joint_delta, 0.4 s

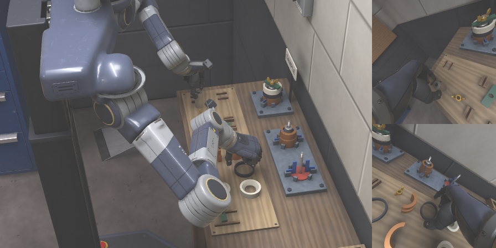R joints 49 59 -117 115 13 -67 91, 411 -70 43, 0 19 -98, 100 0 0, 47, tips 15 4 125, 15 89 126, 6 43 74, -10 40 66, -22 39 60. L joints 66 66 -127 129 19 -103 136, 329 260 65, 7 -5 -100, -50 -86 0, 22, tips 15 -21 124, 15 -72 125, 6 -43 74, -10 -40 67, -21 -39 60. Torso joints 607. Base. Camera 112 -1357 1299, 8 76 -64, 99 -14 -5

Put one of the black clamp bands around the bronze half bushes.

R501479488478476502514499t500500500i500500500m500500500r500500500l500500500 L500500500500500500500501t500500500i500500500m500500500r500500500l500500500 B500500500
